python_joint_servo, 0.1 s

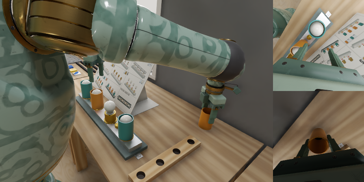R joints 69 51 -87 53 -116 79 40, 517 -485 854, 1 -1 -100, -86 -51 0, 56. L joints 97 13 -114 85 117 -79 3, 476 45 952, 0 0 -100, 100 0 0, 71. Torso joints 390. Base. Camera -167 -438 1298, 81 34 -48, 40 -92 2
right.servo_j([1.210, 0.882, -1.521, 0.918, -2.016, 1.373, 0.692])
right.gripper.move(0.056)
left.servo_j([1.699, 0.229, -1.994, 1.491, 2.038, -1.371, 0.054])
left.gripper.move(0.071)
torso.move(0.390)
base.move(0.000, 0.000, 0.000)

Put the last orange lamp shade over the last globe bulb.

right.servo_j([1.240, 0.920, -1.530, 0.993, -2.035, 1.406, 0.719])
right.gripper.move(0.052)
left.servo_j([1.699, 0.230, -1.995, 1.493, 2.037, -1.371, 0.055])
